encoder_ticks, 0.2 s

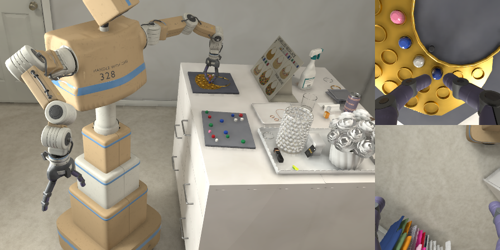R joints -47 138 11 79 -48 38 30, 405 -524 177, 0 0 -100, 0 100 0, 126, tips 0 -74 146, 0 74 147. L joints 83 94 -113 50 -66 19 -127, 115 750 45, 0 0 -100, 100 7 0, 14, tips 0 15 147, 0 -15 147. Torso joints 621. Base. Camera 1188 -994 1071, -47 68 -56, 78 62 9
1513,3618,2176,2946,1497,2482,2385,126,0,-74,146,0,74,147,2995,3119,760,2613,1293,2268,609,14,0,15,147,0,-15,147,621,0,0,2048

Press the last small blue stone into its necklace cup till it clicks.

1514,3618,2176,2946,1497,2482,2385,126,0,-74,146,0,74,147,2989,3113,752,2603,1301,2280,609,3,0,8,146,0,-9,146,621,0,0,2048
